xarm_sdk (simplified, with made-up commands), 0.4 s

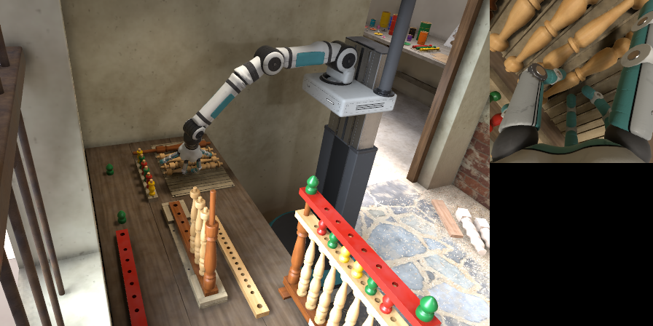R 728 -62 37, 0 -36 -93, 0 93 -36, 39, tips 0 -28 147, 113 -37 129, 16 22 146, -16 22 146, -112 -37 130. Base. Camera 1140 1407 1004, -36 -77 -52, -92 38 7
arm.set_servo_cartesian([728.3, -62.2, 36.8, -158.9, -0.2, -179.8])
arm.set_gripper_position(209)
arm.move_thumb(0.0, -27.6, 146.6)
arm.move_index(113.2, -36.9, 128.8)
arm.move_middle(16.0, 22.0, 146.2)
arm.move_ring(-16.3, 22.2, 146.4)
arm.move_little(-112.4, -36.8, 129.5)
base.move(0.0, 0.0, 0.0)

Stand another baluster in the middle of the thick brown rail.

arm.set_servo_cartesian([728.4, -67.7, 22.1, -158.9, 0.0, -179.7])
arm.set_gripper_position(212)
arm.move_thumb(0.0, -27.8, 146.7)
arm.move_index(113.8, -37.2, 128.3)
arm.move_middle(16.2, 22.4, 146.4)
arm.move_ring(-16.5, 22.7, 146.1)
arm.move_little(-112.6, -36.9, 129.4)
base.move(0.2, 0.2, 0.0)
